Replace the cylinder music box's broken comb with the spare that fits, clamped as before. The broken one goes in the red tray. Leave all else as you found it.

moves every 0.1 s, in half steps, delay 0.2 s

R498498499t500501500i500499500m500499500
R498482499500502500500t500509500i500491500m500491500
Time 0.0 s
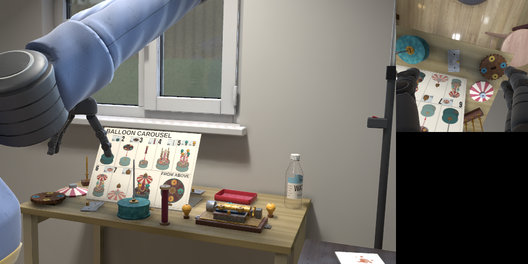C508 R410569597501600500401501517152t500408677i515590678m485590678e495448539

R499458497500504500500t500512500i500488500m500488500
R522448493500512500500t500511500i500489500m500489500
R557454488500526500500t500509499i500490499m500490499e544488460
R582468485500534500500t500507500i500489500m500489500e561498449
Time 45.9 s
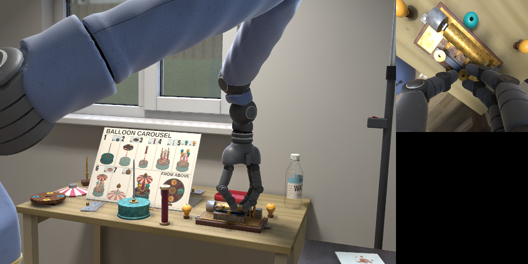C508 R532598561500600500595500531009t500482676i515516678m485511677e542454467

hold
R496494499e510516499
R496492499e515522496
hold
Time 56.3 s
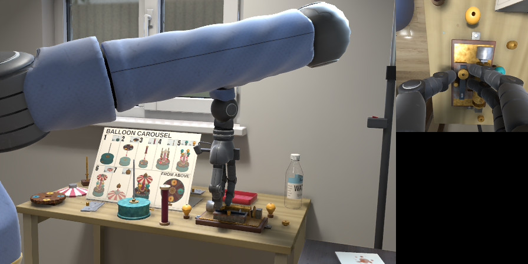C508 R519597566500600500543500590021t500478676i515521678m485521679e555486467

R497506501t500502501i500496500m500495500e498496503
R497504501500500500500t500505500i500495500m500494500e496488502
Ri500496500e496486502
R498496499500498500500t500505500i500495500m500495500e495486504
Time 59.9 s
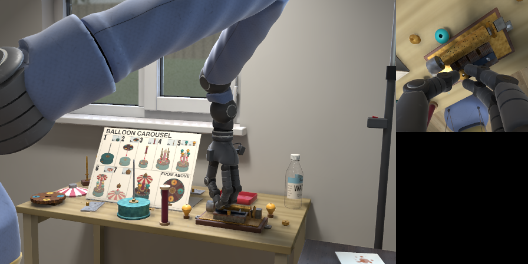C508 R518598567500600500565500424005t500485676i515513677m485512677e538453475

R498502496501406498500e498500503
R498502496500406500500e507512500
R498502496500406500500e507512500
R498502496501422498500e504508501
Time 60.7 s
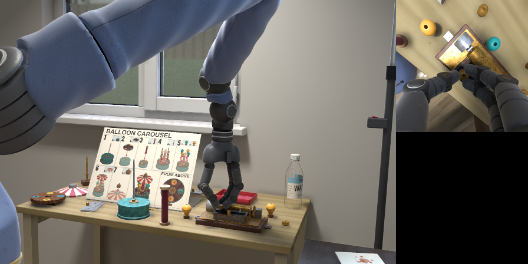C508 R518598566500600500592499539005t500485676i515513677m485512677e536449475

R498496499500500500500
hold
hold
hold
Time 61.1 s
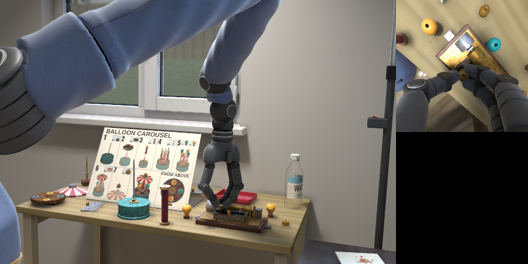C508 R518598566500600500591500540005t500485675i515513677m485511677e536449475

R498496499500500500500
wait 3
R497502501500502500500e508516503
R497504501500504500500t500499500i500501500m500502500e514526500
R497500501t500495501i500505501m500507501e517526497
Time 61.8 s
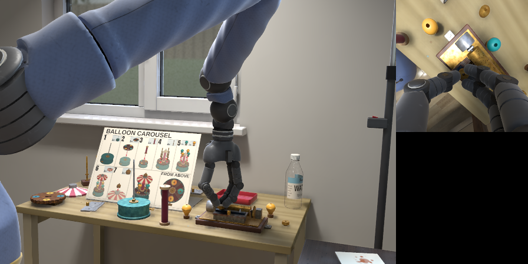C508 R518598566500600500591500540003t500486675i515513677m485510677e536449475

R497496501500508500500t500492501i500508501m500510501e521530495
R497494501500542500500t500492501i500508501m500511501e526538491
R497494501500578500500t500495501m500507501
R497496501500594500500m500503501
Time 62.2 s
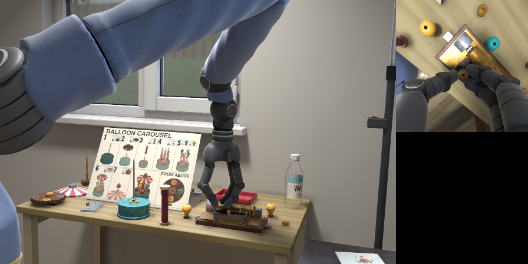C508 R518598566500600500594500533014t500480676i515518678m485517677e539454473

R496496502500598500500
R497498501499596502500
R499498502499596502500e512528501
R499498502500594500500
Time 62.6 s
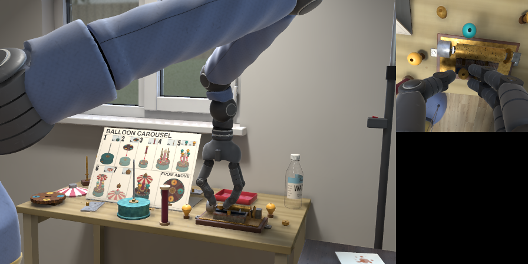C508 R518597566500600500593500463022t500477677i515521678m485522678e544461471

R499496502500594500500
R500498500499594502500e512526501
R500498500499594502500
R500496500500594500500
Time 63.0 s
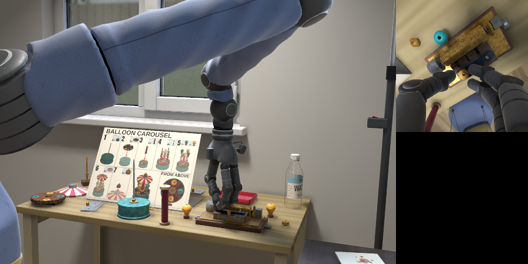C508 R519597567500600500544500410022t500477677i515521678m485522678e547466470

R501498498498594499500e509522497
R500498500500594500500
R498496499500592500500
R499496497499592502500e508522498
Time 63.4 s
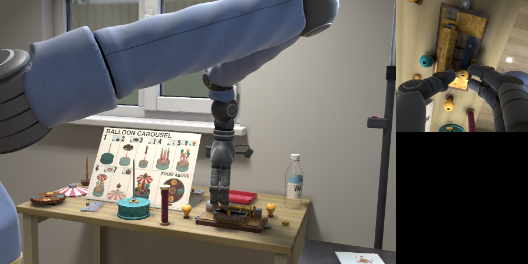C508 R519597567500600500474500404022t500477677i515521678m485522678e549471469

R499498497499594502500
R499498497500594500500
R499498497500594500500e506518499
R499498497499594502500
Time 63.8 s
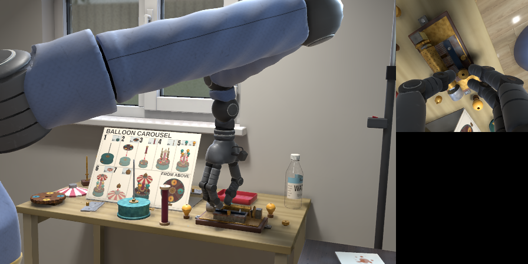C508 R519597566500600500417500445022t500477677i515521678m485522678e551475468

R497496498499594502500
R497496498499592502500e506524502
R498498496498592499500
R497498498500594500500e506518499
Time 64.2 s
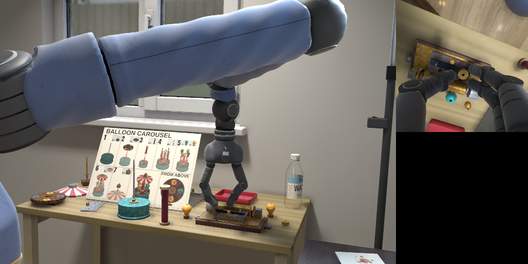C508 R520597566499600500401499514022t500477677i515521678m485522678e553480467

R497496498500594500500
R497496498499594502500
R497498498499594502500e504520501
R497498498500594500500
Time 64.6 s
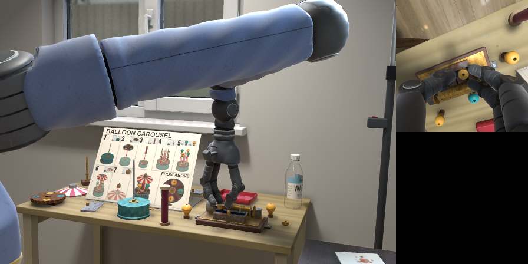C508 R519597566500600500428500570022t500477677i515521678m485522678e554483467

R494496498500594500500e504514498
R494498498499594502500
R496496499500594500500
R497496501500594500500e503518502
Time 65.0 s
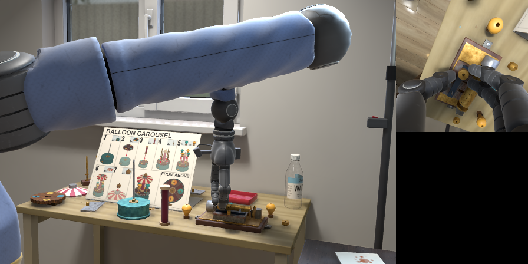C508 R519597565500600500492500600022t500477677i515521678m485522678e555486466

R496498499500594500500
R494500501500582500500t500501500i500499500m500498500e502510501
R497504501500546500500t500504499i500497499m500496499
R498506499t500505500i500495500m500495500e497494505
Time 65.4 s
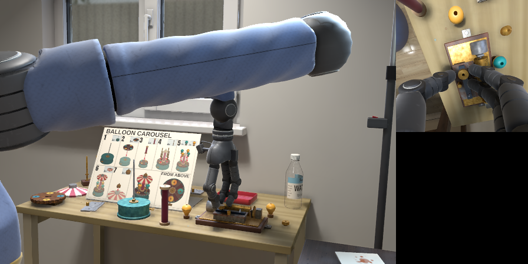C508 R518598566500600500566500575022t500477677i515521678m485522678e556490467

Rt500505500m500495500e496484502
R497498501500498500500t500504500i500496500m500495500e496482502
Rt500499500i500495500m500495500e496484502
R498496499500498500500i500495500m500499500
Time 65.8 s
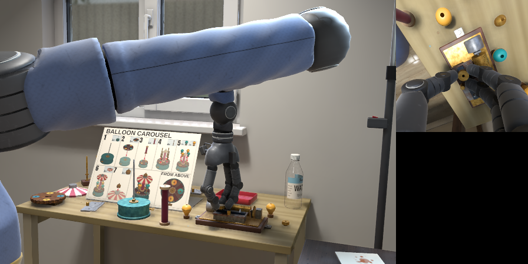C508 R518599566500600500575500566013t500481677i515517678m485517678e555488467

Rt500503499i500499499m500498499
R497498498500486500500t500507498i500497498m500496498e499494497
R497498498500450500500t500508498m500495498
R498496499501420498500i500495498
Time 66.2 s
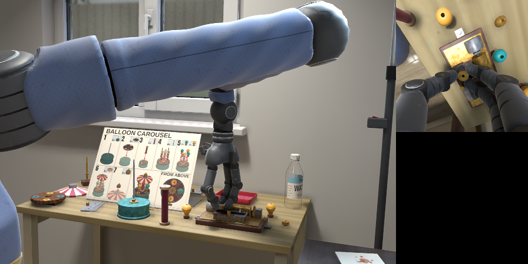C508 R518599566500600500573500568012t500481677i515516678m485515678e554485467

R501496498501410498500m500495498e497488501
R501496498500406500500t500507497i500494498m500494498
R500496500500406500500t500508497e496488502
R500496500501404498500
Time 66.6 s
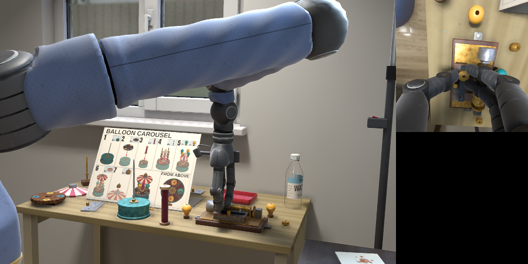C508 R519599565500600500523500597010t500483676i515516678m485515678e553482467

R500496500501406498500e494484501
R500498500500406500500
R499496502500408500500
R499496502501412498500
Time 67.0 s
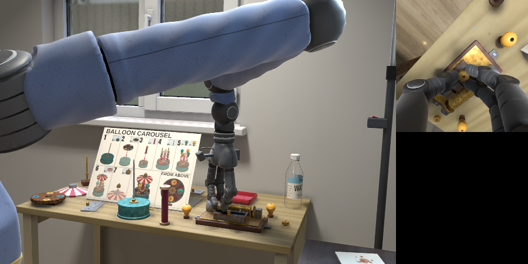C508 R519599565500600500452500588009t500483676i515515678m485514678e552478468

R499496502501412498500
R499496502501410498500
R497496501501408498500
R497496501500406500500e493486507
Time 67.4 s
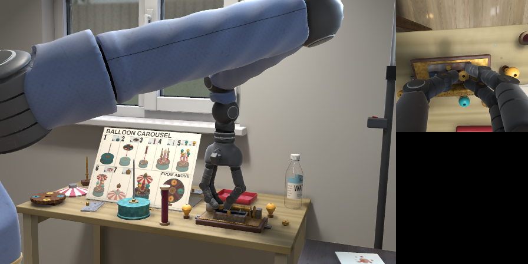C508 R520599566500600500407500537009t500483676i515515678m485514678e551476468

R496496502500406500500
R496498502501406498500e490482508
R497498501501406498500
R496496499501408498500e490482508
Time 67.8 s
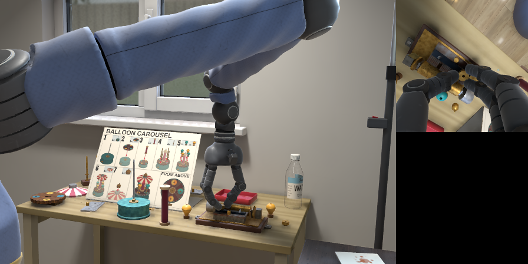C508 R520599566500600500406500466009t500483676i515515677m485514678e550472470

R496498499500408500500
R496496499500406500500e489482509
R496496499501402498500
R496498499501402498500e487480508
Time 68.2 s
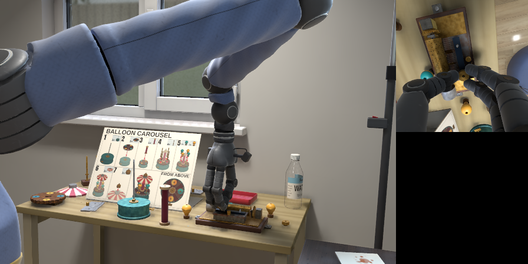C508 R519599567500600500451500413009t500483676i515515677m485514678e547467471

R496498499500404500500
R496496499500402500500e487478508
R495496497501400498500
R495498497501400498500
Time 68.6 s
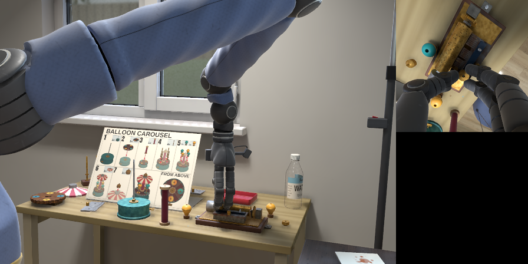C508 R519599567500600500524500403009t500483676i515515677m485514678e544462473

R497498498500402500500e484478509
R497496498500402500500
R498496496501402498500
R498498496501402498500e483478508
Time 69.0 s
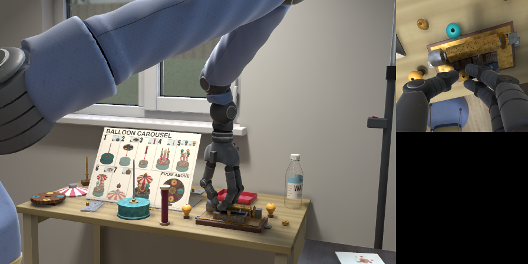C508 R518599567500600500585500447009t500483676i515515677m485514678e540456474

R498498496500404500500
R498496496500406500500e496494502
R499498497500432500500
R498498499500472500500e506510502
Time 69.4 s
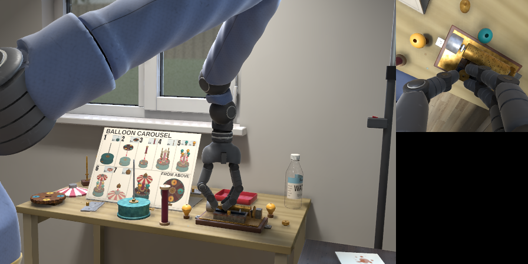C508 R518599566500600500598500518009t500483676i515515678m485514678e536450476

hold
R498498499t500506497i500496498m500495498
Rt500505498i500497499m500496499
hold
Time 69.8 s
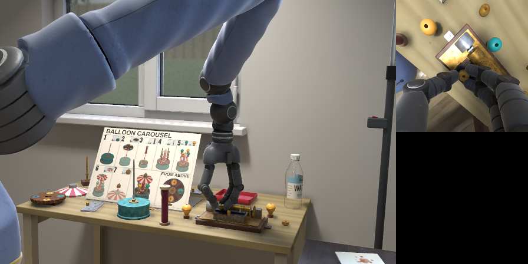C508 R518599566500600500592500539009t500483676i515515677m485514678e537450475

hold
R498498499m500496498
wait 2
Rt500504499i500497499m500497499e508514498
R498496499t500501500i500499500m500499500e513520495
R498492499t500499500i500501500m500501500e514520493
R497488501500508500500t500498500i500503500m500502500e520528492
R499488502500542500500t500497500i500504500m500504500e527538489
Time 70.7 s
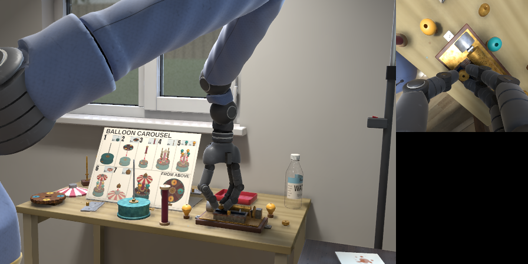C508 R518599566500600500592500539010t500483677i515516678m485515678e538452475

R499492502500578500500t500496500i500504500m500504500e524538492
R497498501500594500500m500505500e518534498
R496498502500596500500
R496498502500596500500
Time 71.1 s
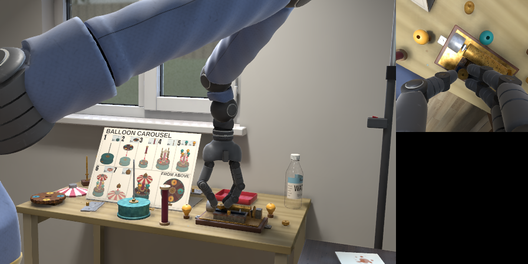C508 R519597566500600500600500508017t500480677i515519678m485518678e543458472

R499496502500596500500e510524499
R500496500499594502500
R500496500499594502500
R502498501500594500500
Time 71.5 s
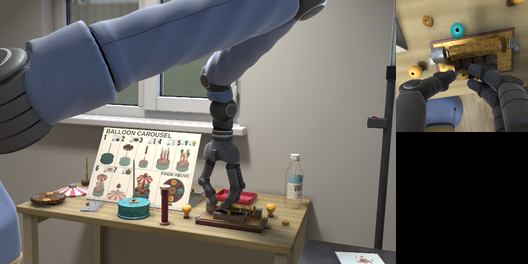C508 R518598567500600500579500439021t500478677i515521678m485521678e545464471

R500498500498594499500e509524501
R500496500500594500500
R500496500500592500500e509524501
R501498498499592502500
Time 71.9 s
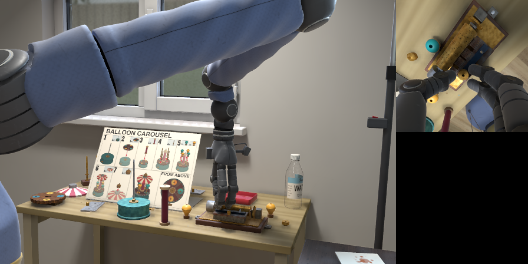C508 R519598567500600500518500402021t500478677i515521678m485521678e548469470

R498498499499594502500e508522498
R498498499500594500500
R499496497500592500500
R499496497500594500500e509522497
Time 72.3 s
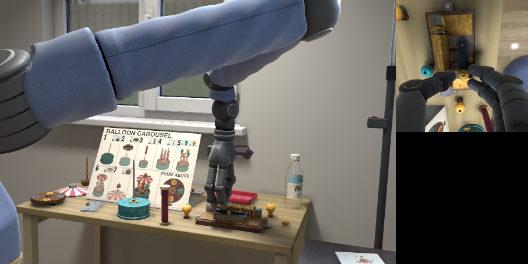C508 R519598567500600500449500414021t500478677i515521678m485521678e550473469

R499498497499594502500
R498498496499594502500e506518499
R497498498500594500500
R497496498500594500500
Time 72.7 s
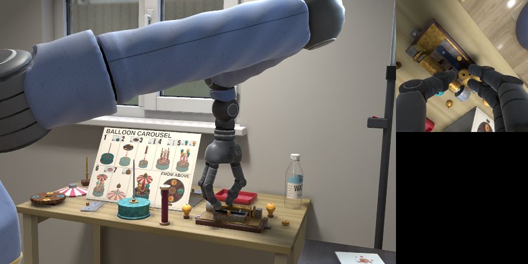C508 R520597566500600500405500469021t500478677i515521678m485521678e552478468

R498496496499594502500e506520499
R499498497499594502500
R497496498500594500500
R495496497500594500500e504520501
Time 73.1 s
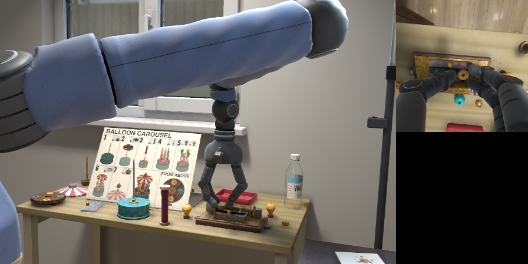C508 R520598566500600500405500531021t500478677i515521678m485521678e553481467

R494498498499592502500
R496496499499592502500e503516502
R497498498499594502500
R496498499500594500500
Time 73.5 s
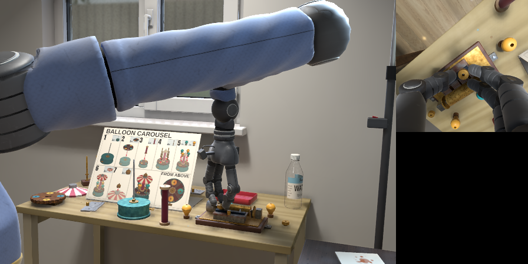C508 R519597566500600500458500591021t500478677i515521678m485521678e555485466

R496498499500594500500e502518504
R496496499500592500500
R496496499500594500500e503512499
R497500501499582502500t500501500i500499500m500499500
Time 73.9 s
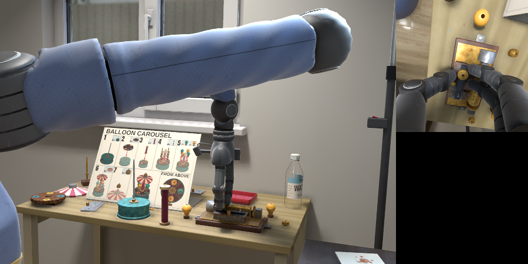C508 R519598566500600500528500596021t500478677i515521678m485521678e555488466

R497504501499544502500t500504498i500497499m500497499e498504506
R498508499500512500500t500505500i500495500m500495500e497494505
Re496486502
Rt500498501i500496501m500496501e496486502
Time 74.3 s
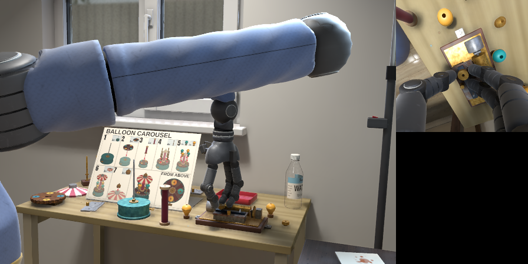C508 R518598566500600500575501566019t500479676i515520678m485521678e555490467

Ri500495500m500496500e495486504
R497498501500498500500i500498500m500495500
Ri500500499m500494500e499496502
R497498498500486500500t500502499i500498499m500499499
